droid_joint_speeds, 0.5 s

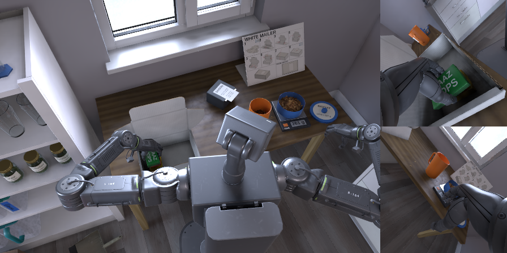R joints 93 125 -92 115 119 -61 -50, 290 -489 168, 8 4 -100, 84 53 9, 61, tips 12 2 105, 18 75 105, 3 76 105, -11 76 102, -23 75 92. L joints 69 96 -87 127 113 -51 -59, 330 292 85, 0 0 -100, -23 97 0, 54, tips 13 -2 105, 18 -68 105, 3 -68 105, -11 -68 102, -23 -64 91. Torso joints 640. Base. Camera -345 132 1261, 57 -1 -82, -7 -100 -3

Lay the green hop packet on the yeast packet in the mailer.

[0.00, 0.00, 0.00, 0.00, 0.00, 0.00, 0.00, 0.25, 0.000, 0.000, 0.000, 0.000, 0.000, 0.000, 0.000, 0.000, 0.000, 0.000, 0.000, 0.000, 0.000, 0.000, 0.000, -0.04, -0.02, -0.03, -0.02, -0.02, 0.05, -0.03, 0.52, 0.000, 0.000, 0.000, 0.000, 0.000, 0.000, 0.000, 0.000, 0.000, 0.000, 0.000, 0.000, 0.000, 0.000, 0.000, 0.000, 0.000, 0.000, 0.000]
